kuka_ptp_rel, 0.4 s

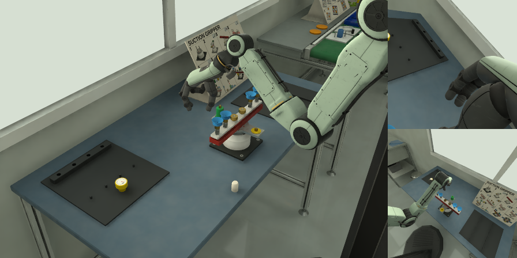R joints 53 13 114 21 -94 -27, 465 -360 191, 2 0 -100, 95 -30 2, 47, tips 19 23 148, 31 89 150, 8 89 150, -13 48 79. Torso joints 737. Base. Camera 592 812 916, -8 -82 -57, -100 10 -1

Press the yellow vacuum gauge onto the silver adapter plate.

PTP_REL {A1 -12.35, A2 1.05, A3 -3.22, A4 -7.36, A5 4.71, A6 8.90}
GRIP(46.6)
